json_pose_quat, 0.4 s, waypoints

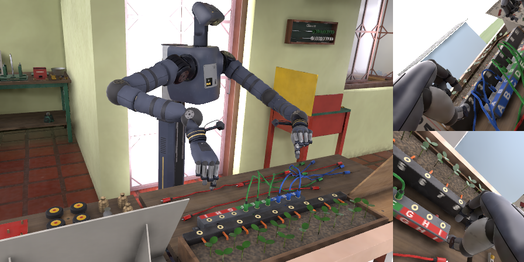R 476 -579 135, 7 -11 -99, 86 -49 12, 16, tips 15 25 124, 15 69 125, 6 43 74, -10 41 66, -21 39 60. L 642 -189 156, 30 -57 -77, -18 76 -63, 15, tips 15 -26 124, 15 -68 125, 7 -44 74, -10 -40 66, -22 -39 60. Base. Camera 918 -1349 611, -51 80 -32, 83 55 4
{"right": {"position": [0.476, -0.579, 0.135], "rotation": [0.067, 0.864, 0.498, 0.005], "gripper": 0.016, "thumb": [0.015, 0.025, 0.124], "index": [0.015, 0.069, 0.125], "middle": [0.006, 0.043, 0.074], "ring": [-0.010, 0.041, 0.066], "little": [-0.021, 0.039, 0.060]}, "left": {"position": [0.642, -0.189, 0.156], "rotation": [0.117, -0.135, 0.930, -0.322], "gripper": 0.015, "thumb": [0.015, -0.026, 0.124], "index": [0.015, -0.068, 0.125], "middle": [0.007, -0.044, 0.074], "ring": [-0.010, -0.040, 0.066], "little": [-0.022, -0.039, 0.060]}, "base": [0.000, 0.000, 0.000]}

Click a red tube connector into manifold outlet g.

{"right": {"position": [0.433, -0.605, 0.087], "rotation": [0.171, 0.825, 0.512, -0.167], "thumb": [0.015, 0.025, 0.125], "index": [0.015, 0.068, 0.125], "middle": [0.006, 0.044, 0.075], "ring": [-0.010, 0.041, 0.065]}, "left": {"position": [0.643, -0.189, 0.155], "middle": [0.006, -0.044, 0.074], "ring": [-0.010, -0.039, 0.066], "little": [-0.021, -0.039, 0.060]}}
